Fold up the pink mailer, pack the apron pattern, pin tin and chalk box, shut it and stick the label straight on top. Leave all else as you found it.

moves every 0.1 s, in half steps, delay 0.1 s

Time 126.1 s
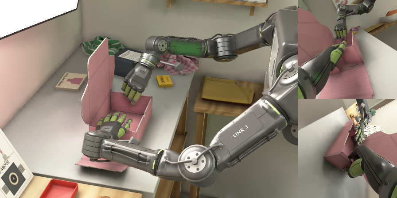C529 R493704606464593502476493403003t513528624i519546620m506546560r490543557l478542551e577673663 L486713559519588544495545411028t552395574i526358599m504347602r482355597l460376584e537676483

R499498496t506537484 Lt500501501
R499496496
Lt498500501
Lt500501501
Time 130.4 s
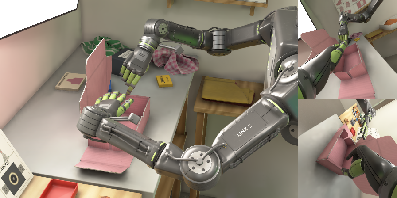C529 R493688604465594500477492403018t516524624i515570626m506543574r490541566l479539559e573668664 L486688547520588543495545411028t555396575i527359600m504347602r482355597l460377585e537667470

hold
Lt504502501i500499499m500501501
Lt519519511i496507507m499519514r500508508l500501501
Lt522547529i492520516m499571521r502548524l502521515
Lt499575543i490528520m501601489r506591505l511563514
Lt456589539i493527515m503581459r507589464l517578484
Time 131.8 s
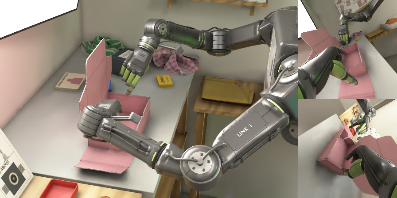C529 R492689602465594500477492403018t516524624i515570626m506543574r490541566l479539559e571668662 L484688545515591539504539408058t515504625i515406626m506456575r490460567l479461560e539664464

R500526450507500498500 L472486445459428505500t500489500i500511500
R499544466504500499500 L471490444459428505500t500488500i500505500
R500554486504500499500 L471490441459426505500t500494500i500505500
R501558496506500500500 L475510437472422501500t500496500i500503500
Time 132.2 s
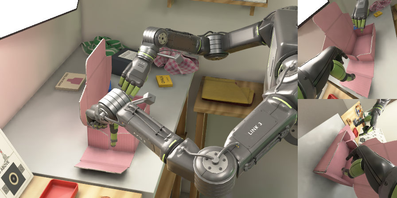C529 R492696592466594505477497403018t516524624i515570626m506543574r490541566l479539559e569671657 L476686532497599512552512416038t515490625i515418625m506456575r490460567l479461560e543654453

R501558499506500500500 L480544431490414496500t500497500
R501552496 L487568438508418491500t500497500
R501544499503500500500 L491570452525432488500t500501500i500501500
R503538500 L494566472539454485500t500493499i501509499m500500498r500500498l500500499
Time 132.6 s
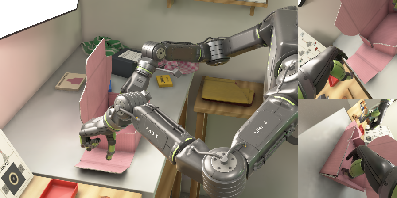C529 R492708592467594508477500403018t516524624i515570626m506543574r490541566l479539559e571675655 L472696519497600507591506459033t515487624i515421625m506456575r490460567l479461560e549657448

R501534501 L498562490552476483500t500499500i500501500m500500499r500500499l500499500
R503530503 L500542497542488488500t501491499i501507499m500500499r500500499l500500499
Rt500501500 L499518499521496495500t500501500i500496500m500500501r500500501l500500501
Rt501504500i501497500
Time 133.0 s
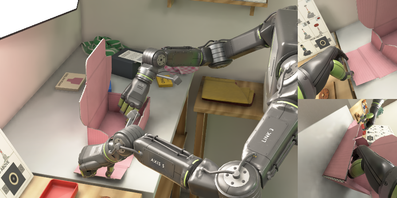C529 R492711591465593508477500403017t514523624i515568625m506543574r490541566l479539559e571676655 L472707517504593537597505477025t515481624i516427625m506456573r490460565l478461559e554662446

R502528507t501510498i501492498m500500498r500500497l500501498 Lt499505501
Rt502516497i502486497m500500497l501500497 Lt500504501
Rm500500497r500500497l501501497
Rt502508498i502489498m500500497r500500497l501501498
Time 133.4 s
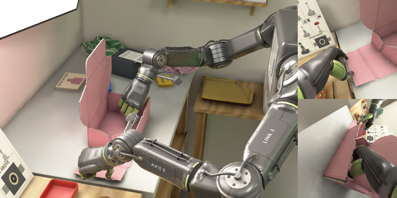C529 R492711590465593507477499403005t515533622i515564624m506543571r490541563l479539557e571677654 L472707517504592538597506477031t515486625i515422625m506456574r490460566l478461560e554662446

Rt500499500i501496499m500500497l501501498 L499500504
Rt499487503i499508502m500500502r500500502l500499503 L499500507
Rt499487503i499510502m500499504r500500502l500498503 Lt499500499
Rt500488503i500509502 Lt499499499
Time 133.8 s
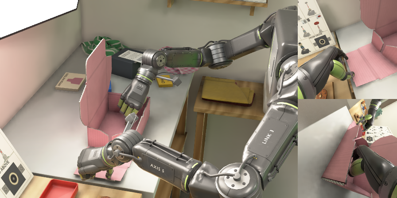C529 R492711590465593506477498403005t515533622i515565624m506543570r490541563l479539557e572677655 L471707518504592538597506477032t515486625i515422625m506456574r490460566l478461560e554662447

Rt501489502i500509502m500500502r500500502l500500502
Rt501489502m500501501
Rt502488502i500508502m500501501r500500502 L501498493499496499500
Rt503489502i500509502m500501501 L504496482499494499500t500499500
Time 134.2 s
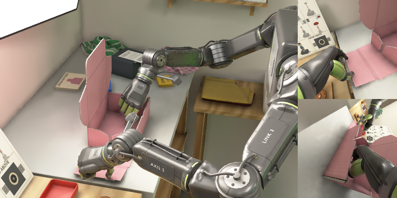C529 R492711591465593507477498403012t513528623i515567624m506543573r490541565l479539559e571676655 L472707518504592538597506477031t515485624i515422625m506456574r490460566l478461560e554662446

Rt503489502 L505496474500494500500
Ri500510503 L502500474
Rt504490502 L501504482
Rt505491502 L499508496506500500500
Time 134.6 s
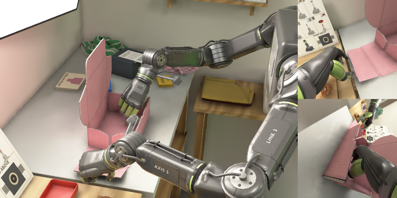C529 R492711591465593507477499403017t513523624i515567625m506543574r490541566l479539560e571676655 L473707512502592538598505480031t515485624i515422625m506456574r490460566l478461560e557660443

Ri500511502 L497510503507500498500
Rt505495501i500512502 L499506504
hold
Rt505496500i500512501
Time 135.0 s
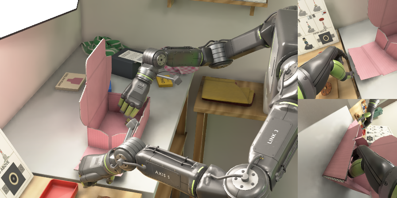C529 R492710591465593507477499403018t514522625i515567626m506543574r490541566l479539560e571676655 L473709512503591541598506480031t515485624i515422625m506456574r490460566l478461560e558661443

Ri500513501
hold
Rt505497501i499513501 Le507526510
Rt506498501 L499500504e513546518
Rt506498501 Le513550521
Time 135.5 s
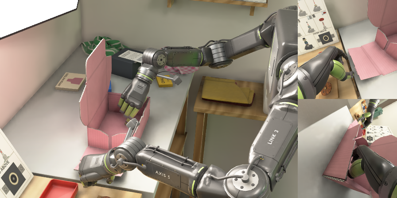C529 R492711591465593507477499403019t514522625i515569625m506543574r490541566l479539560e571676655 L473708512503591541598506481031t515485624i515422625m506456574r490460566l478461560e559665445

Rt506498501 Le512550525
Le512552531
Rt506499500 Le512552537
Le511552541
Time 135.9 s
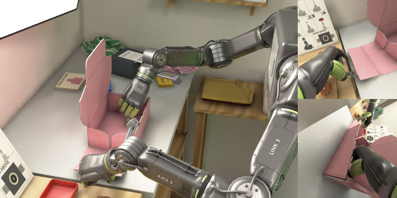C529 R492710591465593508477499403019t514523625i515569625m506543574r490541566l479539560e571676655 L473708512503591541598506481031t515485624i515422625m506456574r490460566l478461560e562676452

L499500501500502500500e509552545
Rt507500500 Le507550551
Le505546555
L497502503e502534544
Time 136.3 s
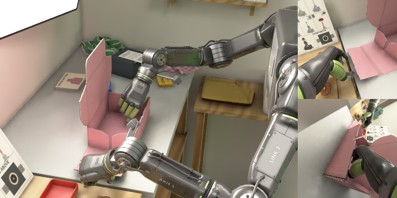C529 R492711591465593507477499403019t514523624i515569625m506543574r490541566l479539560e571676655 L473708512503591542598506480031t515485624i515422625m506456574r490460566l478461560e563685459

Rt507501501 Le500516523
L499500501
hold
Rt507501500
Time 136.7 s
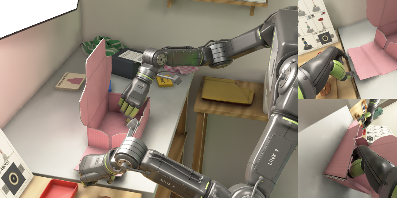C529 R492711592465593508477499403018t514524625i515571625m506543574r490541566l479539560e571676655 L473708512503591541598506480031t515485624i515422625m506456574r490460566l478461560e564689465

Rt508501500
Ri499510501 L500502525507498498500
L505502561518494495500
Ri499509501 L510502573518498504500
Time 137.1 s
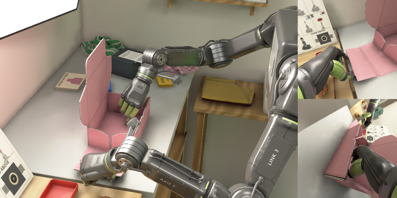C529 R492711592465593508477500403019t514523625i515571625m506543574r490541566l479539560e571676655 L474709518503588547598505483031t515485624i515422625m506456574r490460566l478461560e564691468

L513500570510506515500
L517494558508502541500
L519488546513494570500
Rt508502500i499508501 L522472543510490573500i500500501
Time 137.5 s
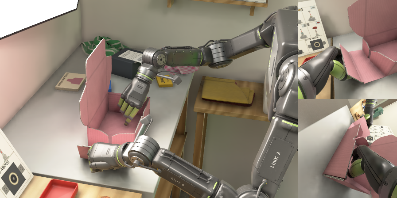C529 R492711592465593508477500403019t515523624i515571625m506543574r490541566l479539560e571676655 L476707530485583553594528483031t515485624i515422625m506456574r490460566l478461560e570696472

L519452549503490558500
Rt509502500i500507502 L511444561494506541500
L506448566485528530500i501503500
Rt509502500i500506501 L503458572475546523500i501503500e422456442
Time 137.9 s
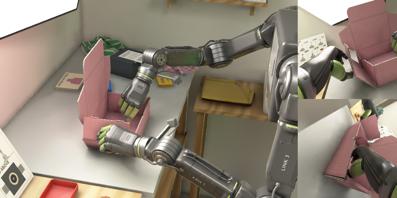C529 R492710592465593507477499403018t515524624i515571626m506543574r490541566l479539560e571676655 L479695543454571554573564478031t515485624i514421626m506456574r490460566l478461560e581702477

Rt508502500 L501474574466558520500i501502500e395432433
Ri500505501 L500488558464566521500e388414431
Rt508503500i500505501 L495500531464566521500e401414450
L496502513472550515500e435440479
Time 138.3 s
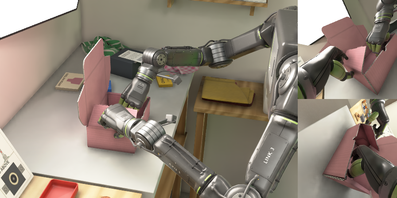C529 R492710592465593508477499403019t515523625i515571626m506543574r490541566l479539560e571676655 L480692554465577553547563439031t515485624i515422626m506456574r490460566l478461560e564690467

Ri500505500 L497500506487526507500i501501499e472474495
L500502503
Ri500504500
hold
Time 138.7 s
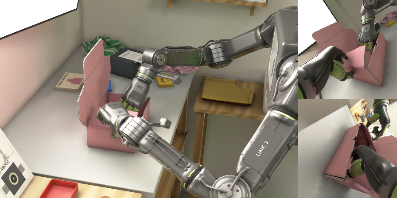C529 R492710592465593508477500403019t515524625i515571625m506543574r490541566l479539560e571676655 L480692555470580552532560426031t515485624i515421625m506456574r490460566l478461560e555683464

L499504504489516506500t500495500i500505500
Rt508504500i501502501 L502508510471544519500
Rt508504499 L503510514455562526500
L504514513443562528500t500496500i500504500
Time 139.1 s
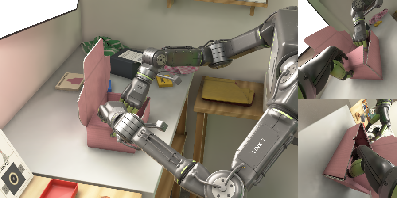C529 R492710592465593508477500403019t516523625i515571626m506543574r490541566l479539560e571676655 L481694557473586544503546411025t515480624i515424625m506456574r490460566l478461560e548678467

L506516511434546523500i500504500
Rt507505499i500502500 L504518510425522517500t500502500i501504500
L500518508425504514500t500501500i501501500
Rt507506500i500501501 L500518506432500513500t500494499i501506499m500500499r500500499l501500499
